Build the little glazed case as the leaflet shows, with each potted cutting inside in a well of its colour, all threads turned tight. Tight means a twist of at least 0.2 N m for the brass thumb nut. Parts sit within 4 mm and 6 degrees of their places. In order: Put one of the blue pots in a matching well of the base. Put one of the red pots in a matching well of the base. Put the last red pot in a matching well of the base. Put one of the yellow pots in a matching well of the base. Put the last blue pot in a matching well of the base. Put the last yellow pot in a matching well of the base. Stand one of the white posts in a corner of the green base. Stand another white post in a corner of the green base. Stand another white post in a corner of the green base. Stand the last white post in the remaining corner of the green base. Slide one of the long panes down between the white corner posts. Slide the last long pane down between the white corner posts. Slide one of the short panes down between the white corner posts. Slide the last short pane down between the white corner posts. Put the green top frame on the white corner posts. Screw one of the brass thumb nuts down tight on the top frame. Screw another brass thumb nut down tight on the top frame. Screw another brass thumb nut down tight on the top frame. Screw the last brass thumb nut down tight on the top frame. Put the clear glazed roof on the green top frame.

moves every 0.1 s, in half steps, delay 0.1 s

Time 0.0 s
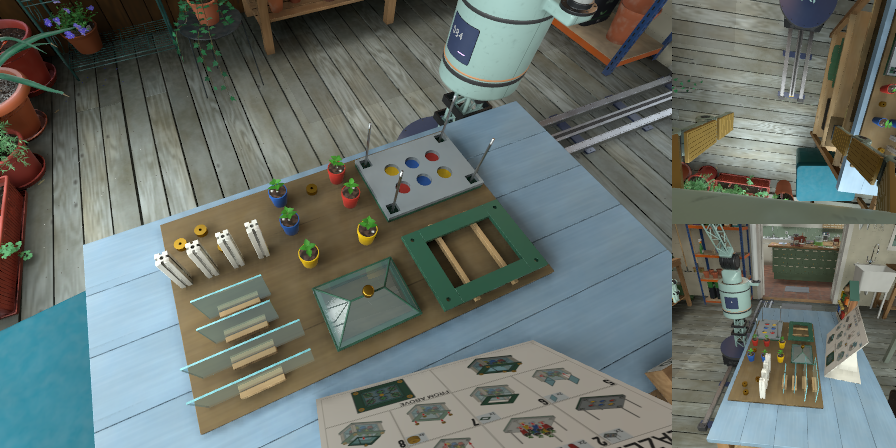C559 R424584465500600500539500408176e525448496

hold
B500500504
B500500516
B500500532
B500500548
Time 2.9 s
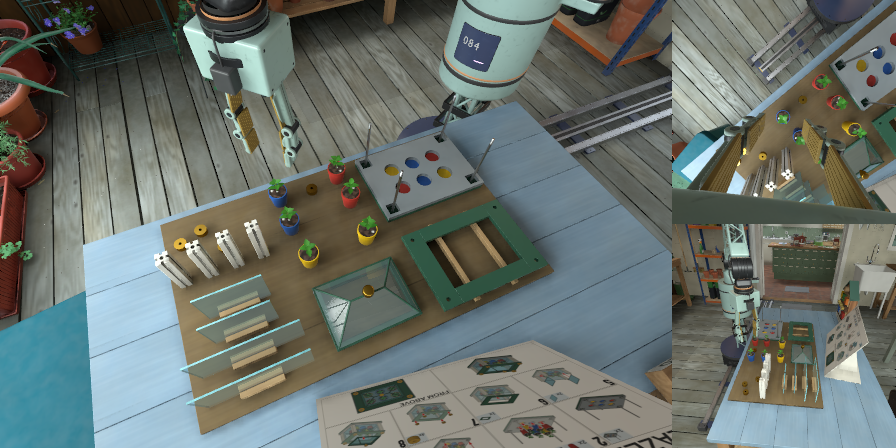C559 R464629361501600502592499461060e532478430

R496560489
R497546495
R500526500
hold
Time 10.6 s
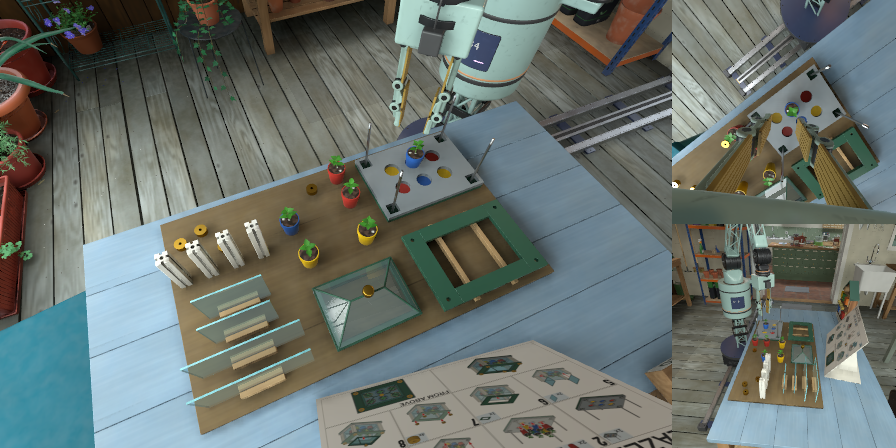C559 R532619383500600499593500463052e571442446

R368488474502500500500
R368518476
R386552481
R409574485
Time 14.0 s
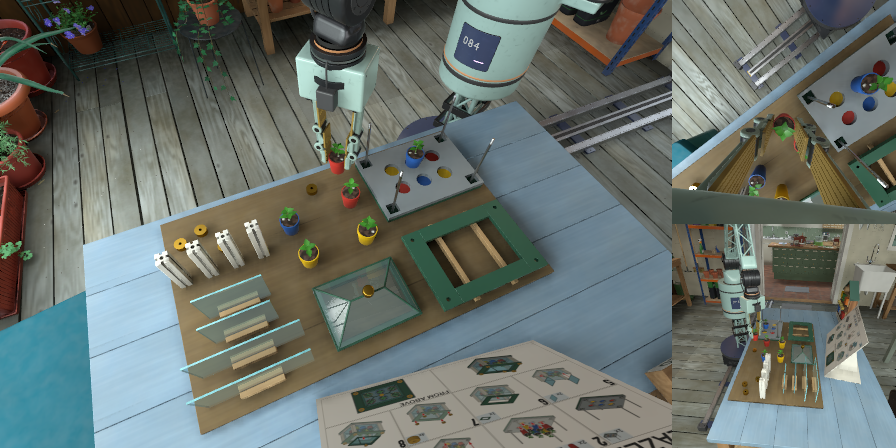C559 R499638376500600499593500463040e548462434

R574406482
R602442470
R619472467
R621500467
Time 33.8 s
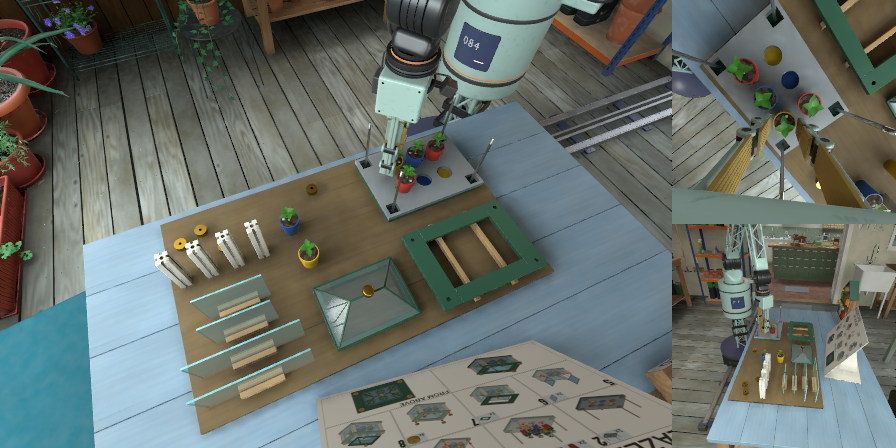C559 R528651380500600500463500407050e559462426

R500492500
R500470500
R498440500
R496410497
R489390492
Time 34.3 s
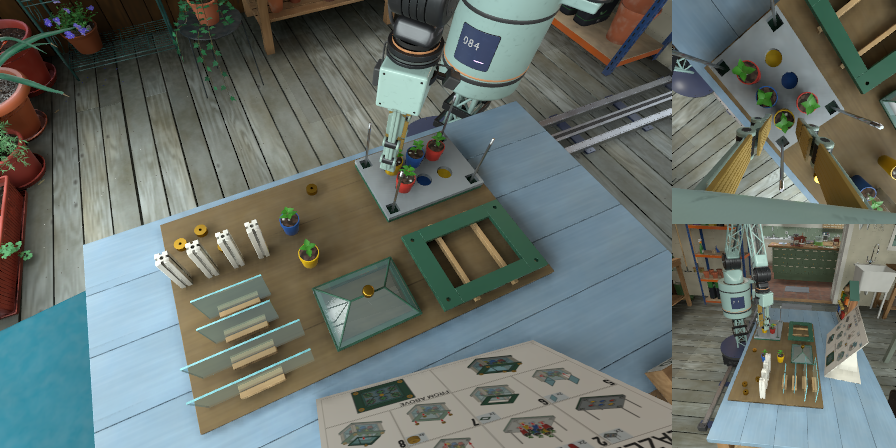C559 R528643380499600500463500407050e563455432

R475384482
R453396468
R427422450
R409450438502500498506
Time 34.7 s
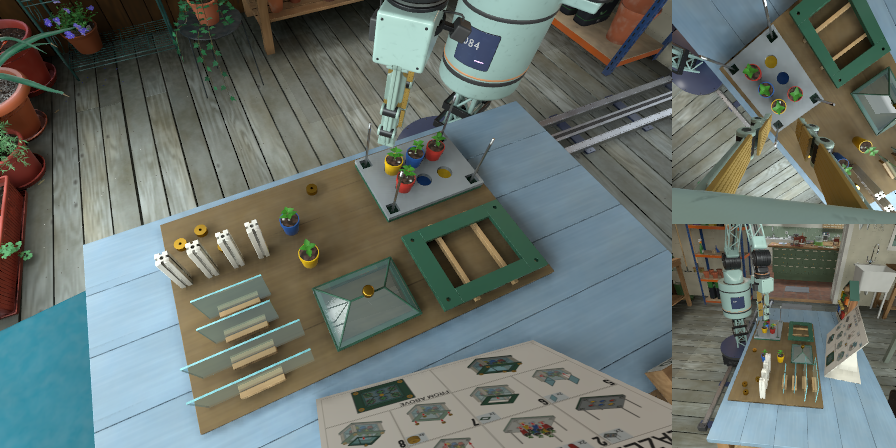C559 R521619375499600500463499407050e566448441

R396478428
R391496425
R389504423498500502500
R391512423
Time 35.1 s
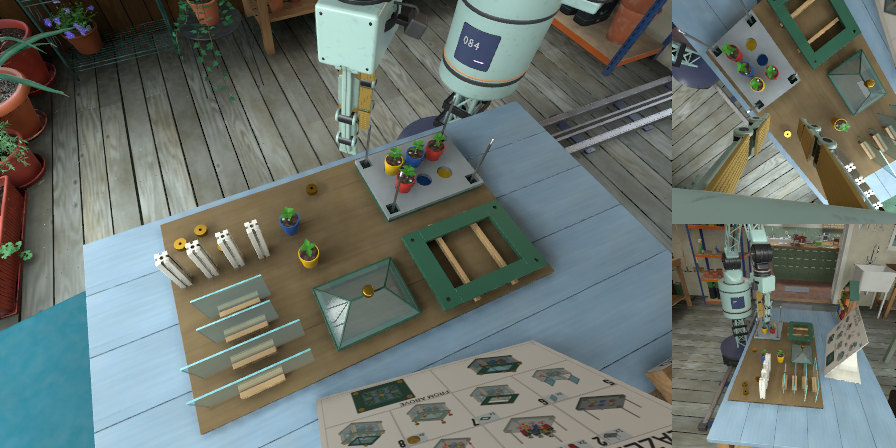C559 R500614360501600501463502407056e553460433

R391522423
R400540429
R418564444
R441580462
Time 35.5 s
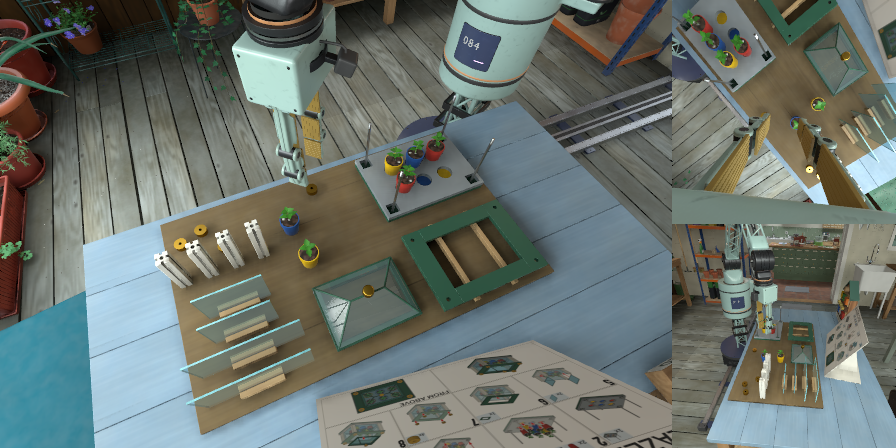C559 R479619345502600502463502407056e540479422

R467584476
R487572490
R498558498
R500542498
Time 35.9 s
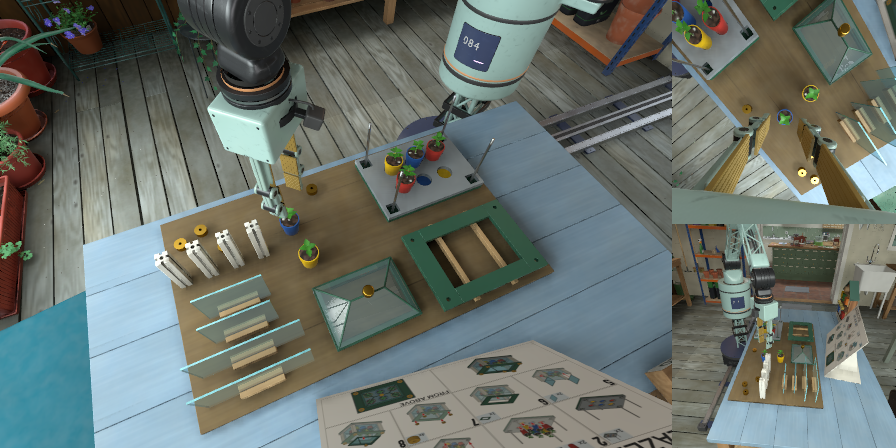C559 R472635341501600501463501407056e535488417

R502522498
hold
hold
hold
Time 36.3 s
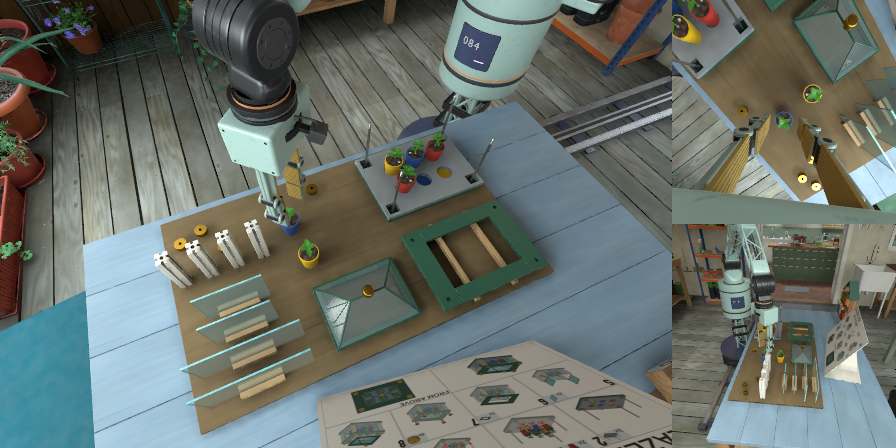C559 R473639341500600500463500407056e535489417

hold
R500526500
R498550498
R498564498
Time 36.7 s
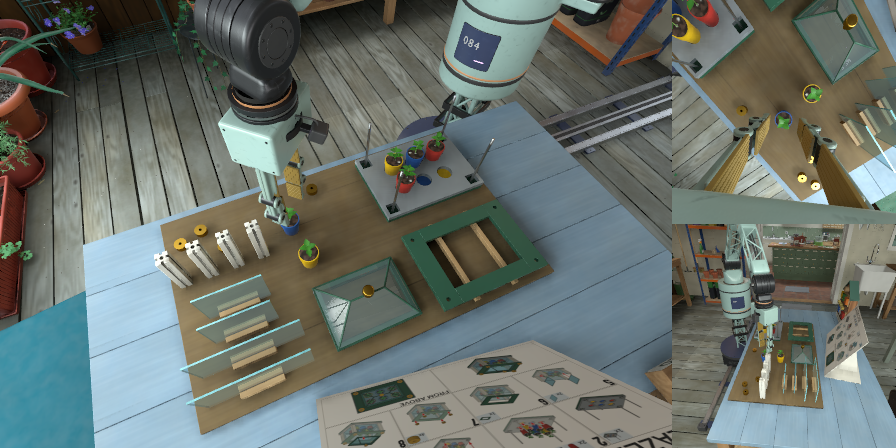C559 R473642341500600500463500407056e534492416

R500554500
R500542500
R500530500
R500516500
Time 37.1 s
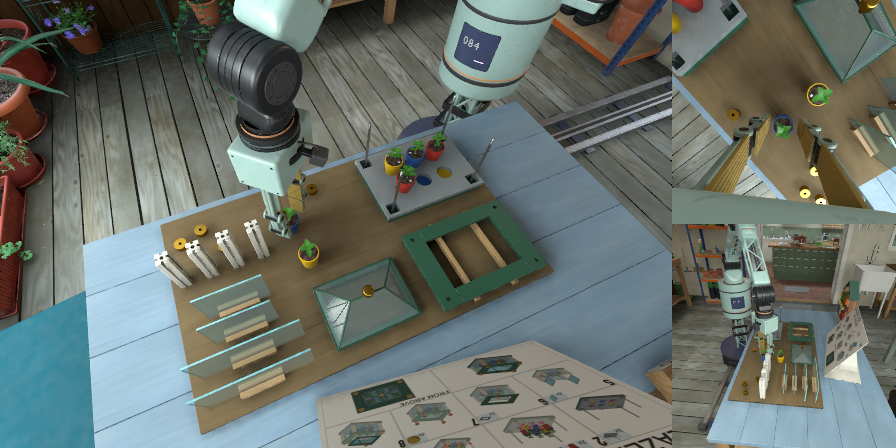C559 R472653341500600500463500407056e532497413

hold
hold
R502498500500500500483
hold
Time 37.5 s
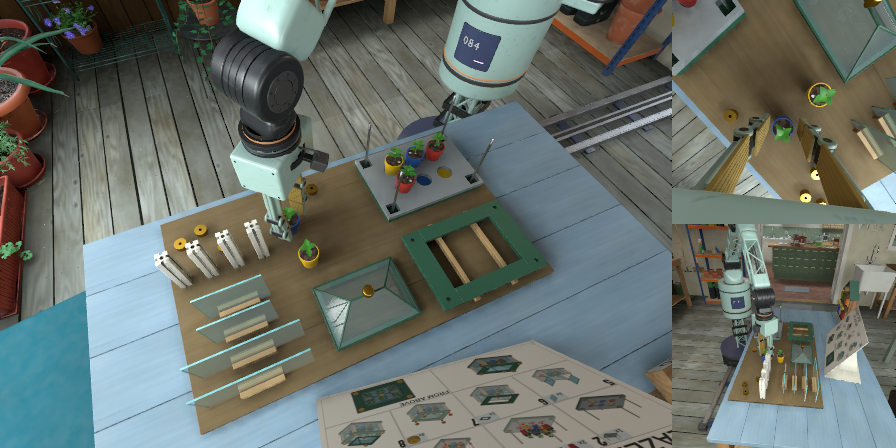C559 R472654341500600500463500407056e532497413

R500500500
hold
hold
hold
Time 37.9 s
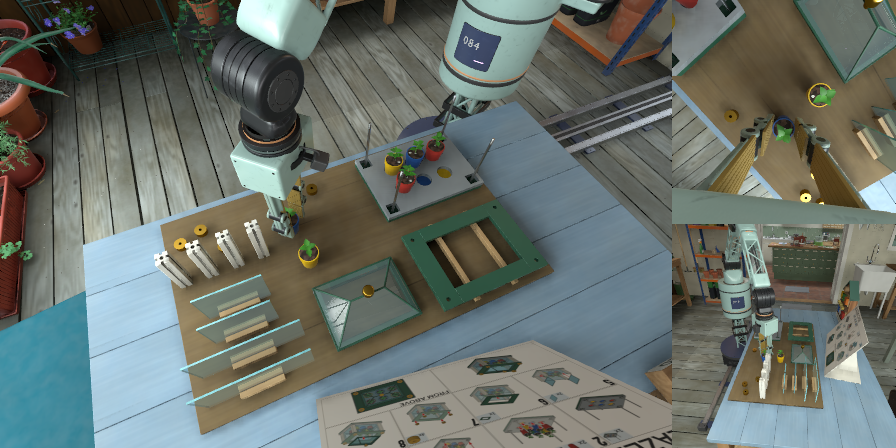C559 R473654341500600500463500407040e532497413

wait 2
R500476500
R504448503
R513410506
R529392511
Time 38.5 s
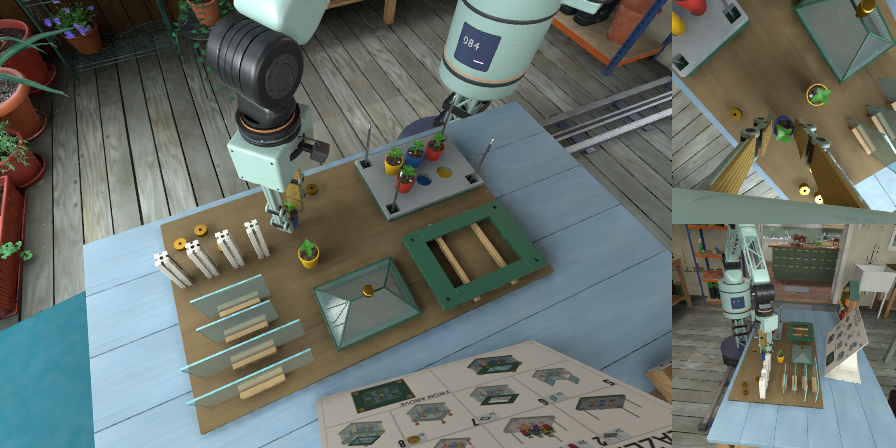C559 R474644342500600500463500407040e535491416

R554386519
R576398529
R597420538
R610442544
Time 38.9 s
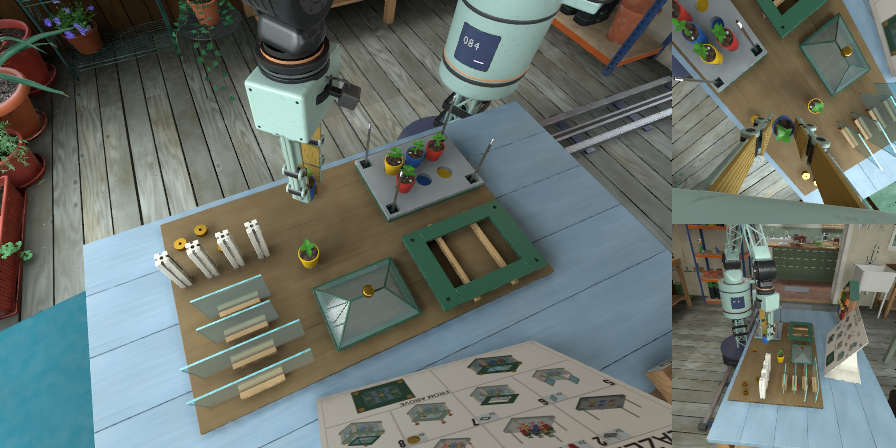C559 R488623347499600499463498407040e548470425

R622464548
R626480549
R627492551
R627500551
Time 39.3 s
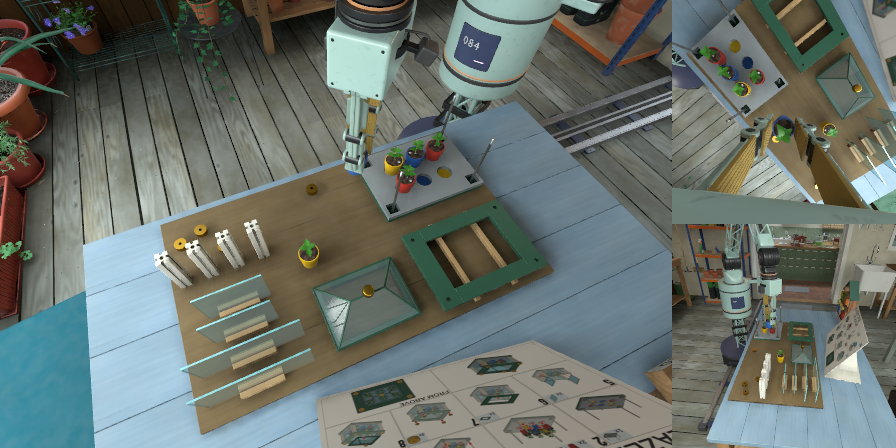C559 R514618357498600498463498407040e564455433

R627508551
R626516549
R616530545
R601542541
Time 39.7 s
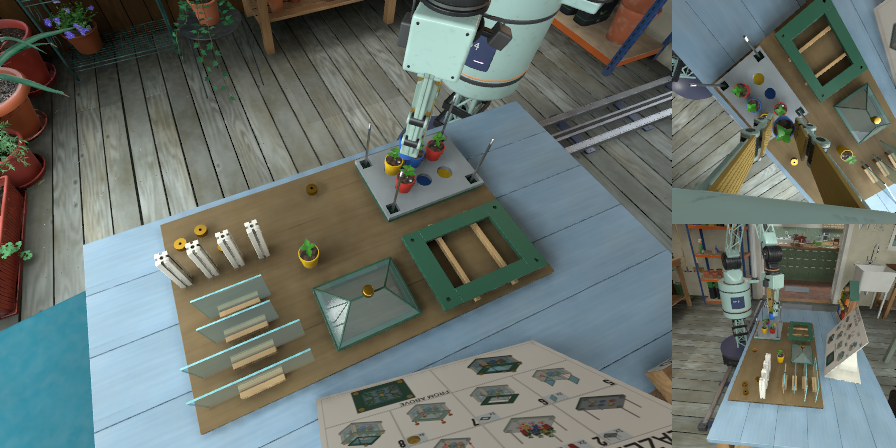C559 R539621368498600499463498407040e577446436

R570556528
R538562514
R511558506
R504546503
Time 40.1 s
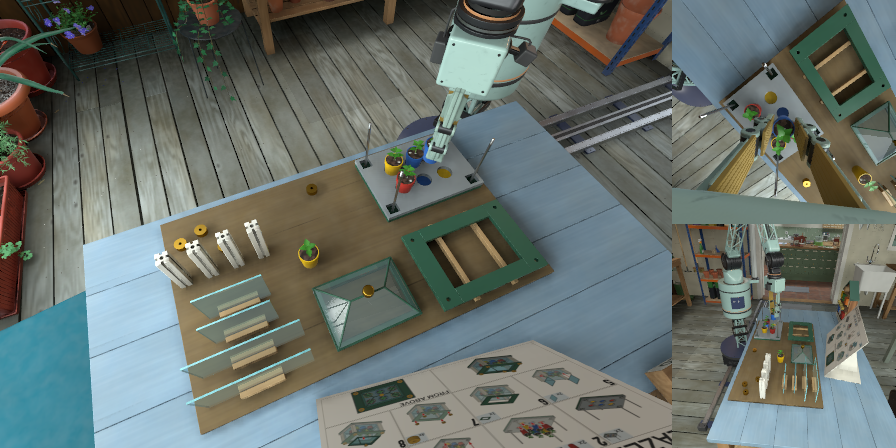C559 R549633372499600500463500407040e578450431

R500524500
R500510500
hold
hold
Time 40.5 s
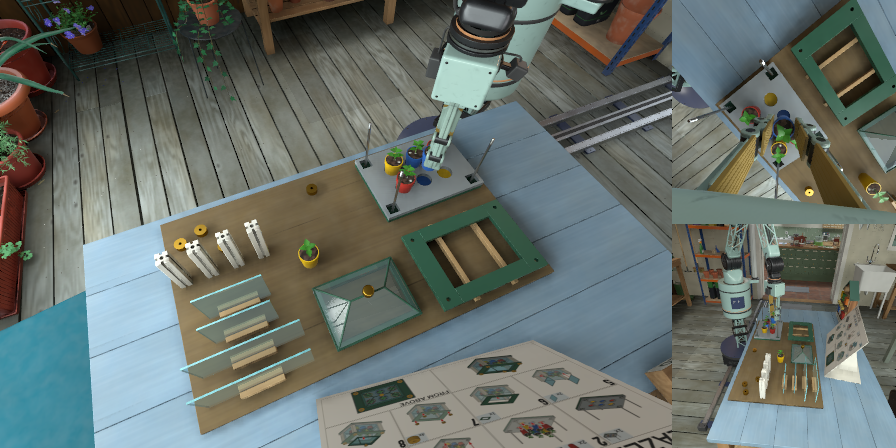C559 R549636372500600500463500407040e577452429

R500518500
R500538500
R500554500
R500554500
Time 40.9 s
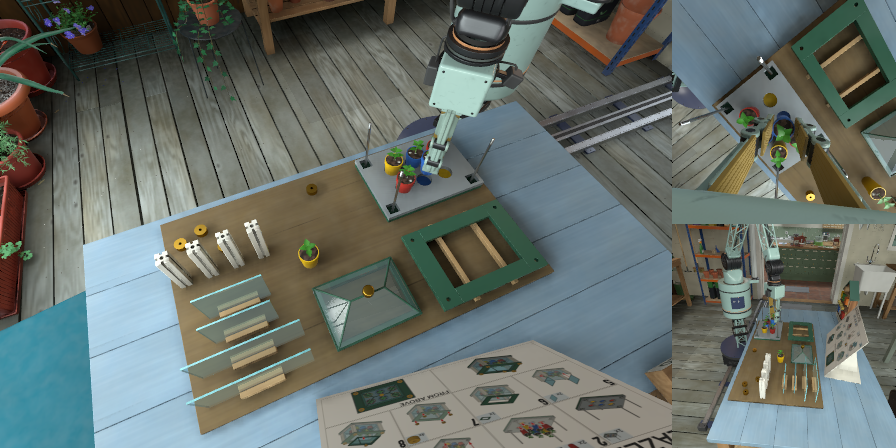C559 R549643372500600500463500407040e575456424

R500540500
R500528500
R502518500
R500516500
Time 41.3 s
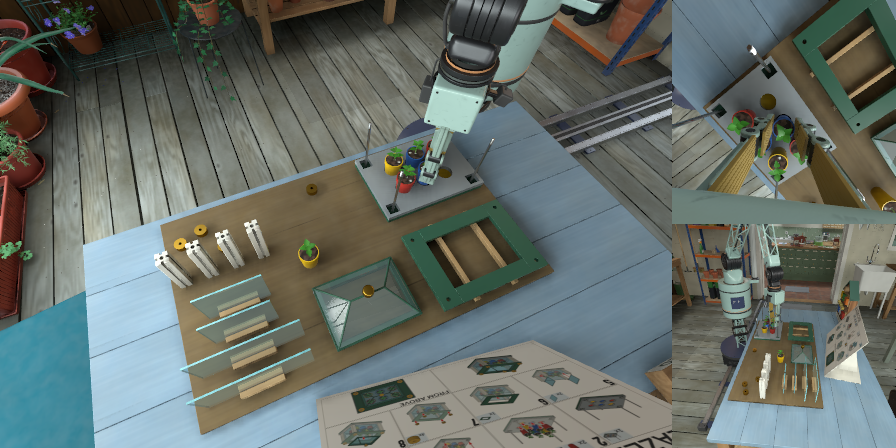C559 R549650372500600500463500407040e573460420

R500512500
hold
R500502500
hold
R500502500500500500509
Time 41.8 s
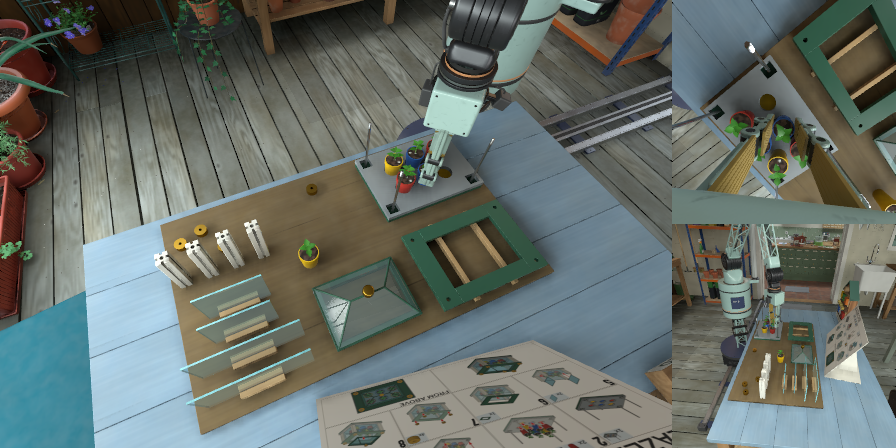C559 R549651372500600500463500407040e572461420

hold
hold
hold
R500496500
R500476500
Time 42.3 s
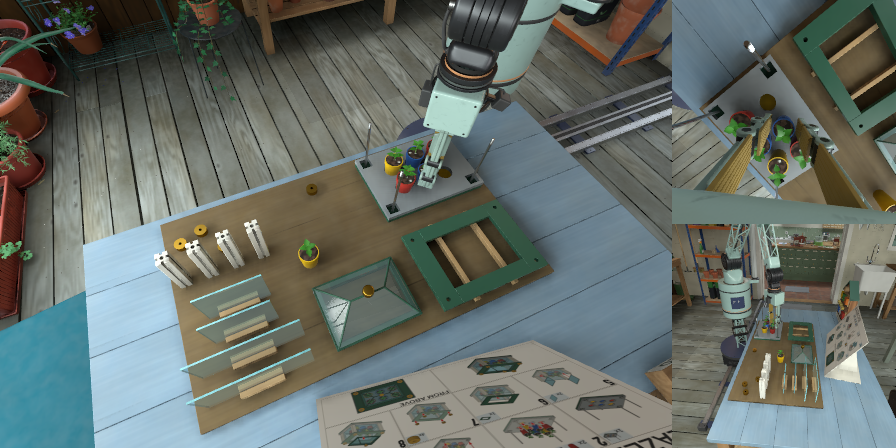C559 R549651372500600500463500407050e572461420

R498452498
R491420494
R482398487
R466390474
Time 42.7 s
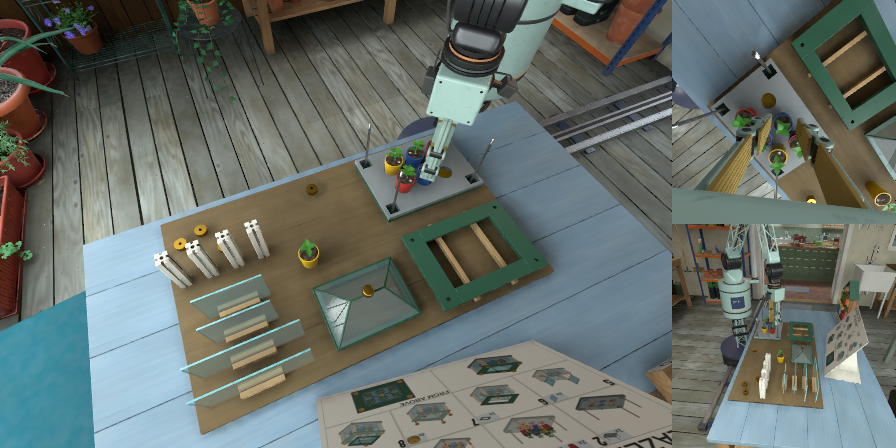C559 R548639371500600500463499407050e576452429

R448398459
R428416446
R413432435502500500506
R404452428
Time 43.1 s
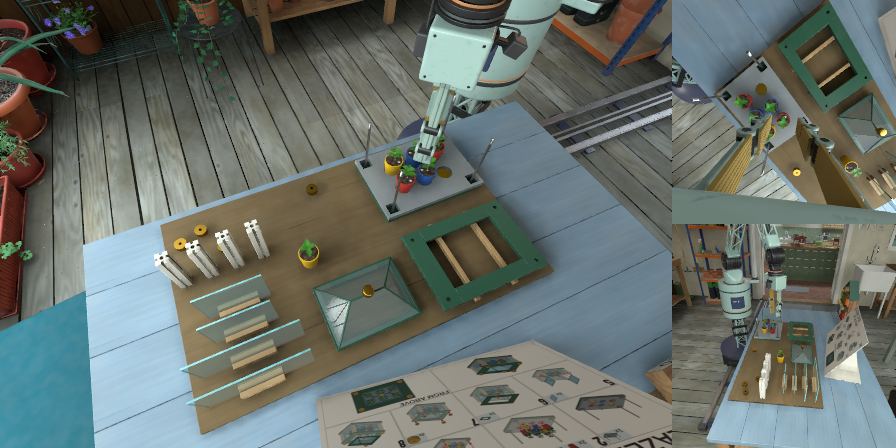C559 R536619362500600500463500407050e574449434

R399470425
R397484422
R395494422
R394504420
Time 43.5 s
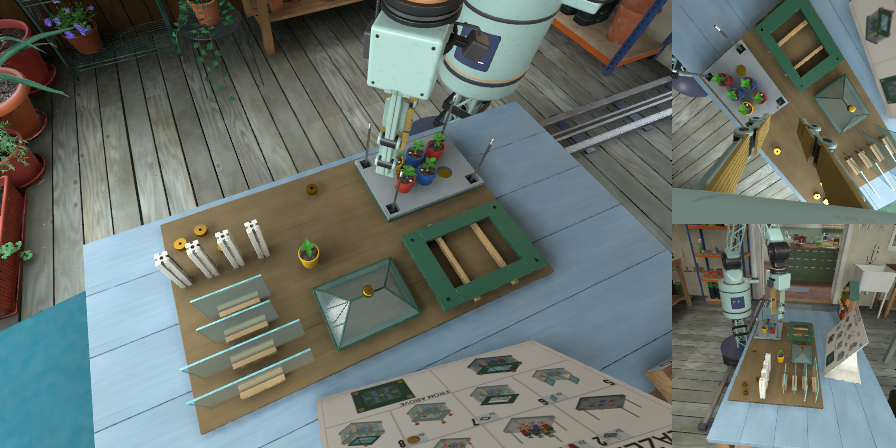C559 R516612346501600502463502407056e563460426

R395514422
R397530422495500503500
R403546427
R419570440
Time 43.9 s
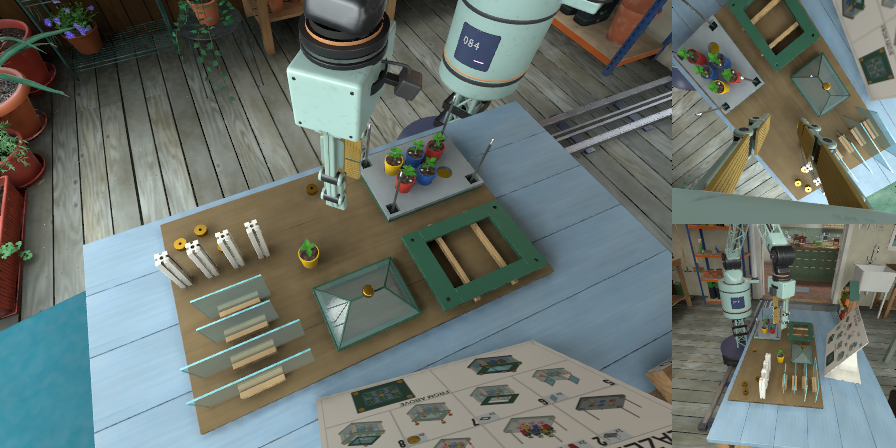C559 R495615330502600502463502407056e550479414

R440584456
R466584472
R486576488
R496558497
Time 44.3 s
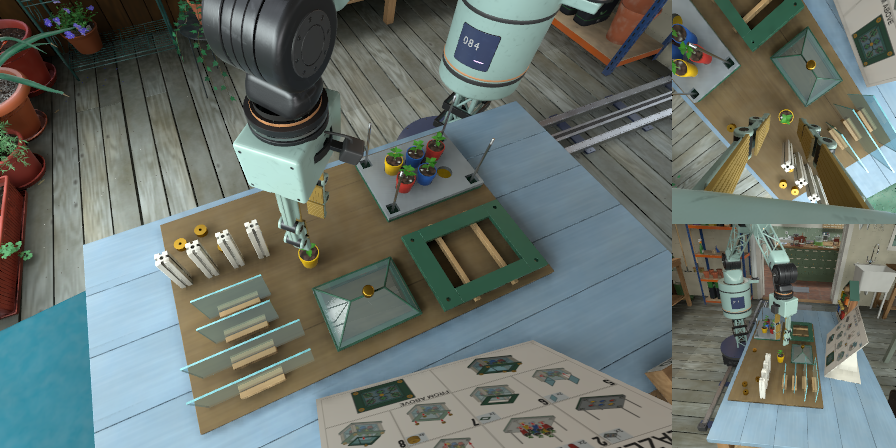C559 R484631322502600502463502407056e542495407

R500546498
R500526500
hold
hold
